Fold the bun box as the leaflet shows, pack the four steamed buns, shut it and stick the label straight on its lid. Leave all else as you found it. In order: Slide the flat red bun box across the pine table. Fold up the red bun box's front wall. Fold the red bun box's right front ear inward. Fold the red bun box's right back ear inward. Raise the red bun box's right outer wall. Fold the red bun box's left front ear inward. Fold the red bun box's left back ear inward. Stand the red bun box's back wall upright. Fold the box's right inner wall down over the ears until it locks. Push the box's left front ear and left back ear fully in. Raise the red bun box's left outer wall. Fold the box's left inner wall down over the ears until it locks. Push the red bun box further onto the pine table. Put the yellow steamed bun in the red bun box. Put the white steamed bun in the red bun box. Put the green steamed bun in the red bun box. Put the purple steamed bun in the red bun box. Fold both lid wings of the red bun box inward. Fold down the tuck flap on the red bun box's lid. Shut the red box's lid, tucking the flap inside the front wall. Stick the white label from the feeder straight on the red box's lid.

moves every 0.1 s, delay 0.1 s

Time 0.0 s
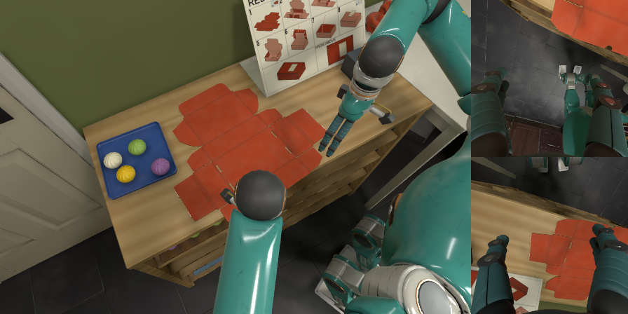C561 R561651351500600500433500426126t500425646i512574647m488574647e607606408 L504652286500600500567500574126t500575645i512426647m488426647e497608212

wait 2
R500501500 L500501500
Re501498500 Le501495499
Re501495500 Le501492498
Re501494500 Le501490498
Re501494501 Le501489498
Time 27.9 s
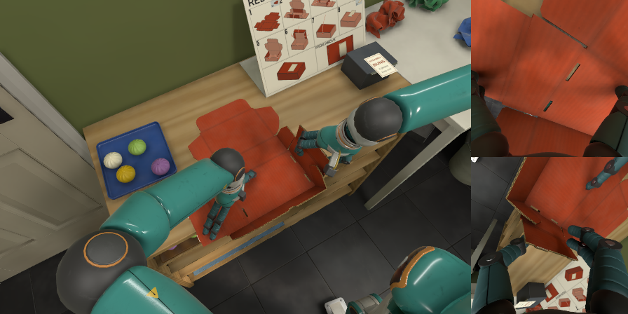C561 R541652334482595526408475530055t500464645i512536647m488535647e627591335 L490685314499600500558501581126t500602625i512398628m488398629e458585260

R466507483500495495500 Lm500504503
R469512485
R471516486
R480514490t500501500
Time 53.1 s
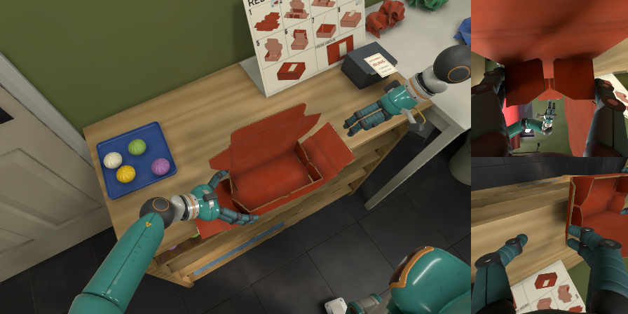C561 R575656356446584498424450458060t500459646i512536647m488535647e673599325 L495676318574555539461487591126t500577644i512425646m488427647e446607229

R498530509503490510500t500512500i500495500m500495500e500522496 Lt500498501i500504501
R487528499t500511500i500495500m500495500 Lt500498501i500503501m500501500
R484520494501498502500t500506500i500494500m500495500 Li500503501m500501500
R490511495i500498500m500498500 Lt500498501
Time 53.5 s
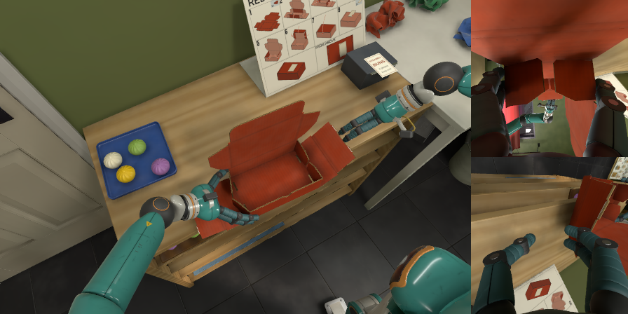C561 R572666357439579495433445450043t500470646i512531647m488530647e672605325 L495676318573555539461487591126t500579643i512424646m488426646e446607229

Rt500510497i500493498m500493498 Li500502501m500499500
Rt500502500i500497500m500497500
Rt500506498i500495499m500496499 Lm500501500
Rt500497501i500501501m500501501
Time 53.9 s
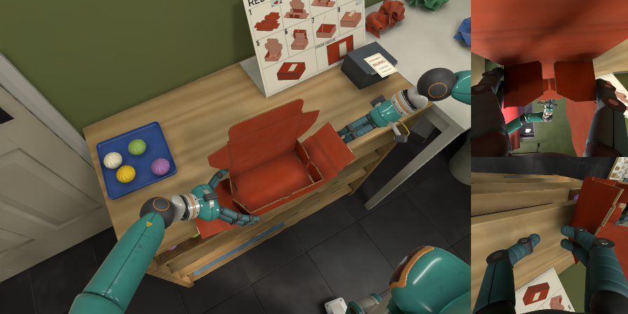C561 R570668357438579495434445449032t500476645i512525646m488525646e670607325 L495676318573555540461487591126t500580643i512424645m488423645e446607229

Lm500502501
R501500499
hold
hold
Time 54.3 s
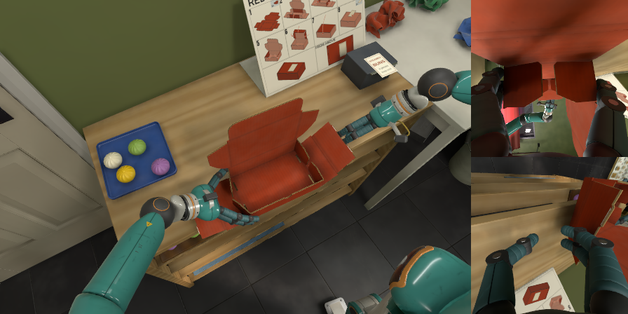C561 R571667357438579495434445449035t500474646i512526647m488526647e670607325 L495676318573555540461487591126t500580643i512424645m488423645e446607229

hold
R491492493499501501500i500499500m500499500
R481485486498501502500t500501500
R476484484498501502500m500499500 Lt500497502
R475487485497501502500
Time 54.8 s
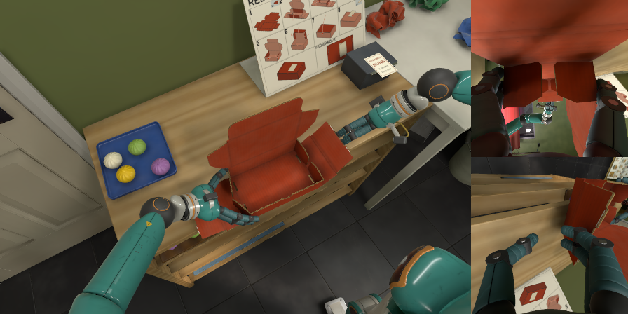C561 R567664353437578494434443451035t500474646i512525647m488525647e670607325 L495676318573555540461487591126t500580643i512424645m488423645e446607229

R474490486497500502500
R472492487497500502500
R471495488497500501500e479500509
R472499488497500500500t500501500i500499500m500499500
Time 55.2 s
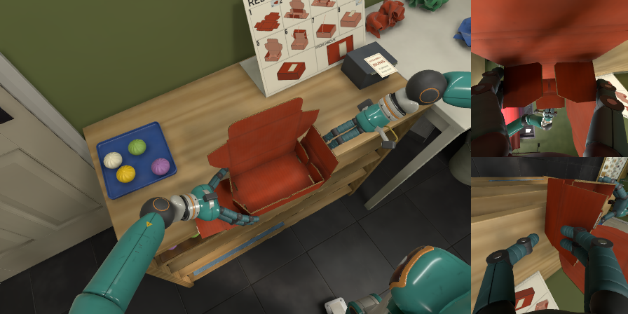C561 R554659346435576491435439454033t500475646i512525647m488525647e661607329 L495676318573555539461487591126t500581643i512424645m488423645e446607229

R475507489495500499500
R479515491494501499500i500499500
R488518493494506501500t500501500m500499500
R495519494494510502500
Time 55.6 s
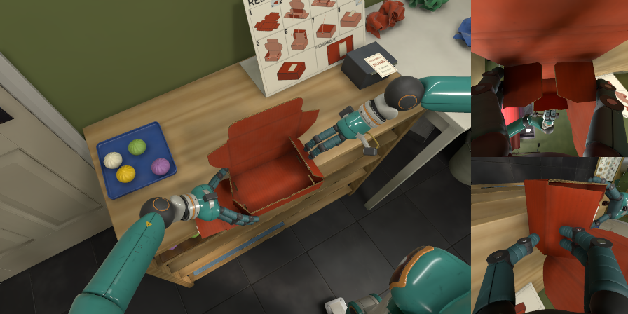C561 R545662342436575487434437458031t500475646i512523646m488524647e654609331 L495676318573555540461487591126t500581643i512424645m488423645e446607229

R499518496497508501500
R499518498500503498500
R498517498502500492500i500499500
R497514499504499486500i500498500
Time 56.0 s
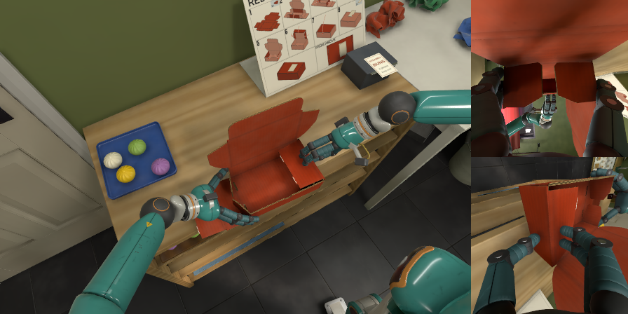C561 R543669341434574490431435468031t500476645i512525647m488523646e653614330 L495676318573555540461486591126t500581643i512424645m488423645e446607229

R498513499506499482500i500497500
R499513500507499480500i500496500m500498500
R499511500507500480500i500495500m500497500e466484508
R498508500507500480500i500495499m500496500
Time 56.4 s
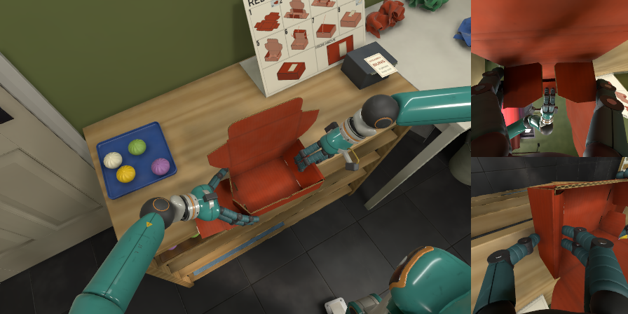C561 R542674340456589496418457462032t500476645i512525647m488525647e638608333 L495676318573555539461487591126t500581643i512424645m488423645e446607229

R498506500508500481500i500495499
R497505499508500481500
R497505500508500481500i500496499
R498504500507500483500t500504500i500498499
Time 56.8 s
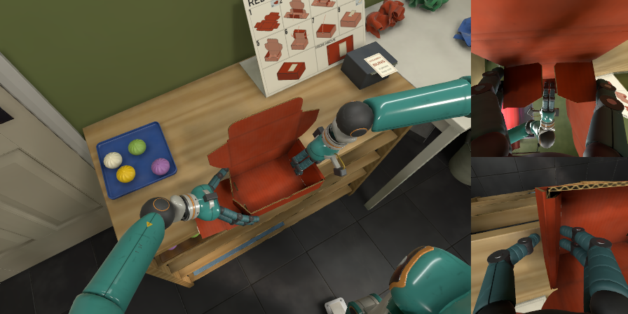C561 R541676340478597506410483459030t500476645i512523647m488523647e626604334 L495676318573555540461487591126t500581643i512424645m488423645e446607229

R500503500504500490500t500505500i500499500
R502502501t500505500i500501500
R504501502500500499500t500504499i500496500m500495499
R505500502t500514494i500486496m500486495
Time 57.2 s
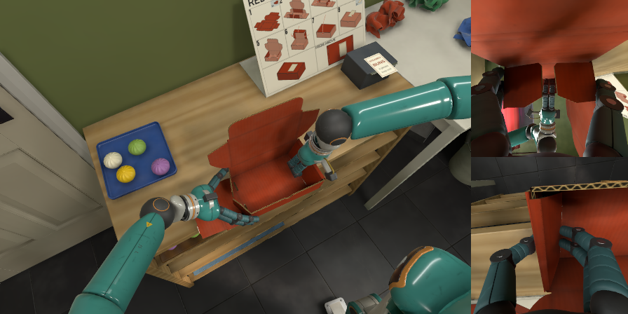C561 R541677340494599513409500459026t500480646i512523647m488523647e617602333 L495676318573555540461487591126t500581643i512424645m488423645e446607229

R505500502t500524488i500478492m500478491
R504499501t500527486i500477491m500477491
Rt500526487i500478492m500478492
hold
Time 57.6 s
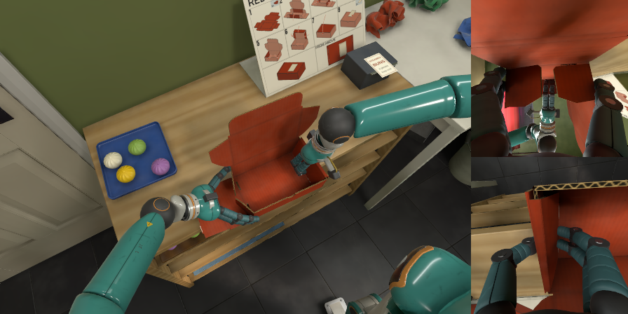C561 R544677341495599512409500459014t500485643i512517645m488516645e618601333 L495676318573555540461487591126t500580644i512426646m488423645e446607229

Rt500519490i500487495m500486495
Rt500520490i500487495m500486494 L502500501
R498500500m500485494
Ri500486495
